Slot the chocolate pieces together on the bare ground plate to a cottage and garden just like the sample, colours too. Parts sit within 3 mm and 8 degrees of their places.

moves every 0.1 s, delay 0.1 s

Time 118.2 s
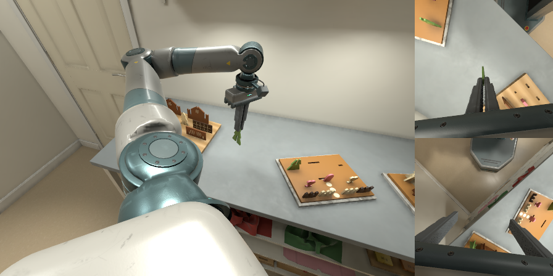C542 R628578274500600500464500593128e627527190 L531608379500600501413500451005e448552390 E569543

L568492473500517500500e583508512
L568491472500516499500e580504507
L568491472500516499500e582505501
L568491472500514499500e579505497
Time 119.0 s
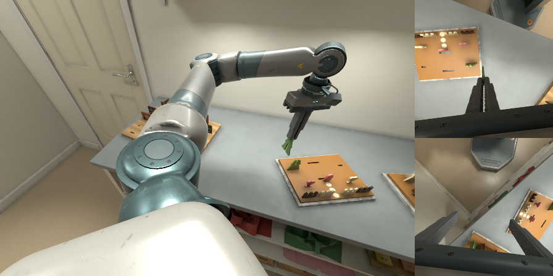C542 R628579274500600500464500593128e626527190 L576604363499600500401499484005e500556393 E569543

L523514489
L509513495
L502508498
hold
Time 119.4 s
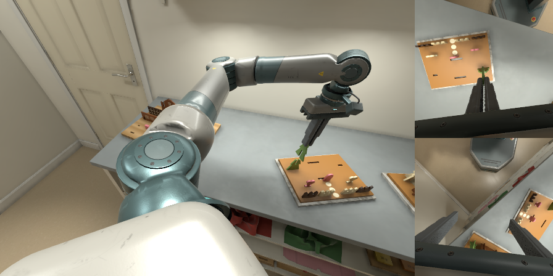C542 R627578274500600500464500593128e626527190 L586608359500600501401500489005e510558391 E569543

hold
hold
hold
hold
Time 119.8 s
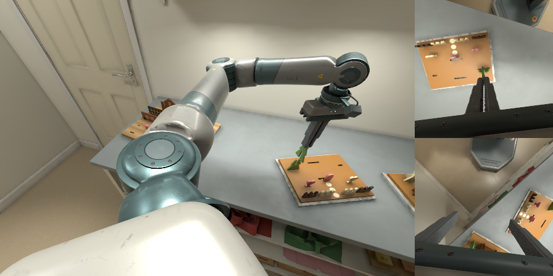C542 R628578274500600500464500593128e626527190 L587609359500600501401500489005e510559391 E569543

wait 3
L500500498
L500501499
L500503499
L499504499
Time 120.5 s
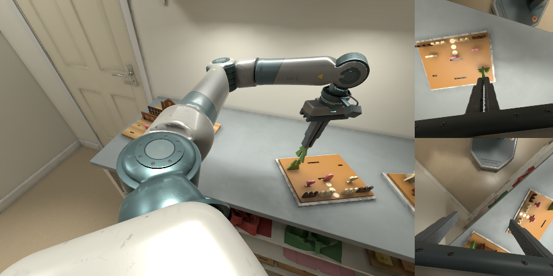C542 R628578274500600500464500593128e626527190 L587609359500600501401500489005e510559391 E569543

L499505499
L499506498
L499506498
L499506498
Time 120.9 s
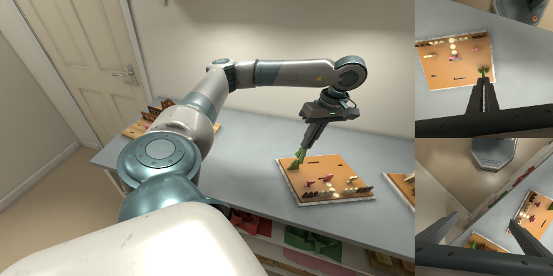C542 R628578274500600500464500593128e626527190 L587611359500600501401500489005e510560391 E569543

L499506499
L499506499
L499507499
L500507498
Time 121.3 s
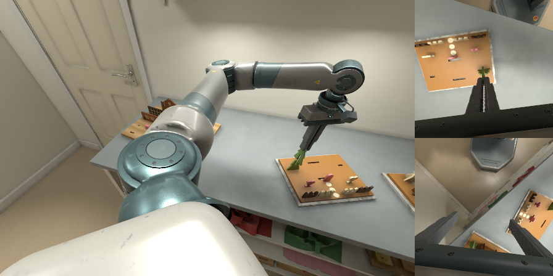C542 R628578274500600500464500593128e626527190 L587614359500600501401500489005e509561391 E569543

L500507498
L500506498
L499506499
L499506499
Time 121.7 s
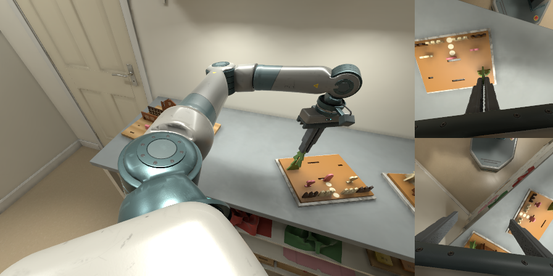C542 R628578274500600500464500593128e626527190 L587616359500600501401500489005e509562391 E569543

L499506499
L499506498
L499506498
L499507498
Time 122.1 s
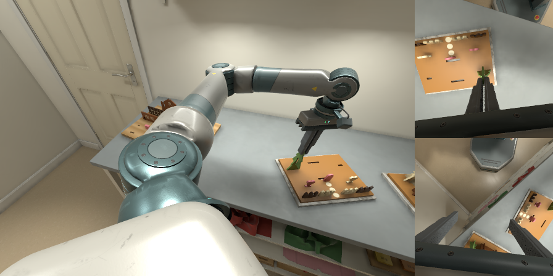C542 R628578274500600500464500593128e626527190 L587619359500600501401500489005e509563391 E569543

L499507499
L500506499
L500506499
L500506499
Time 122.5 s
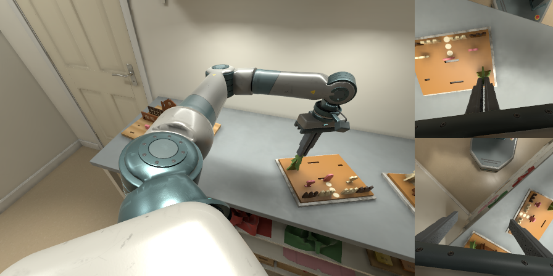C542 R628578274500600500464500593128e626527190 L587621359500600501401500489005e508564391 E569543

L499506499
L499506498
L499506498
L499506498
